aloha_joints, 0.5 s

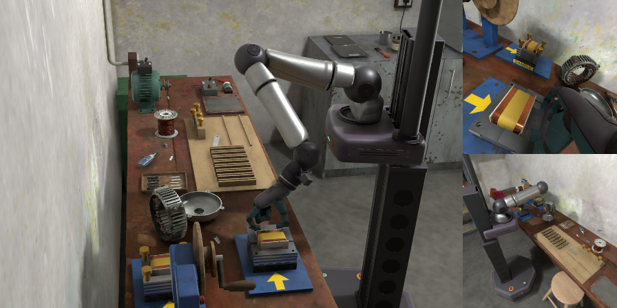R joints -2 78 58 123 40 -69 -41, 336 341 75, -5 24 -97, 98 17 0, 28, tips 18 17 107, 18 76 109, 6 44 66, -10 41 58, -22 41 52. Torso joints 737. Base. Camera 387 1650 994, 4 -89 -46, -100 -5 2
[-0.043, 1.363, 1.016, 2.152, 0.704, -1.202, -0.712, 0.29, 0.018, 0.017, 0.107, 0.018, 0.076, 0.109, 0.006, 0.044, 0.066, -0.010, 0.041, 0.058, -0.022, 0.041, 0.052, 0.737, 0.000, 0.000, 0.000]

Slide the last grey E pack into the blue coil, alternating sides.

[-0.078, 1.289, 0.974, 2.160, 0.853, -1.263, -0.841, 0.28, 0.017, 0.018, 0.106, 0.017, 0.075, 0.107, 0.006, 0.043, 0.074, -0.010, 0.040, 0.064, -0.021, 0.040, 0.058, 0.736, 0.000, 0.000, 0.000]
